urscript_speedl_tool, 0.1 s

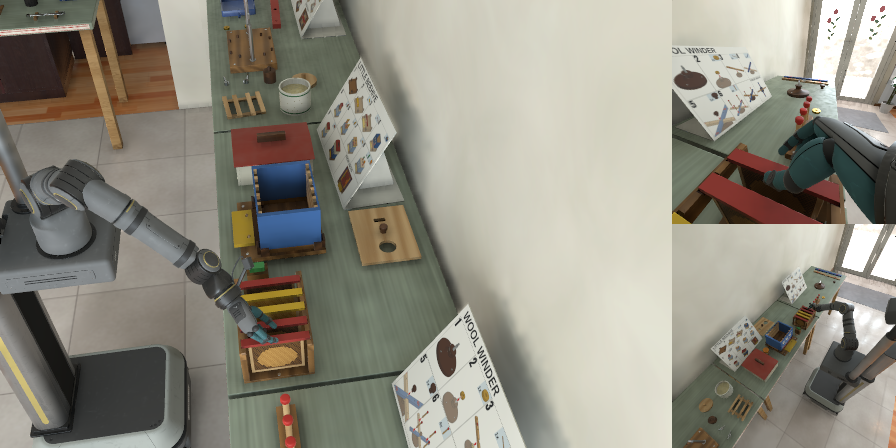R -145 1207 921, 67 73 11, 16 0 -99, 16, tips 13 19 105, 13 59 105, 5 36 63. Base. Camera 1350, 0 69 73, 100 0 0

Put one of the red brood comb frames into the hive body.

speedl(in_tool([-0.029, 0.000, 0.042, 0.00, 0.00, 0.00]), a=5)
rq_move(203)
set_thumb([0.000, 0.000, 0.000])
set_index([0.000, 0.000, 0.000])
set_middle([0.000, 0.000, 0.000])
set_base([0.000, 0.000, 0.00])
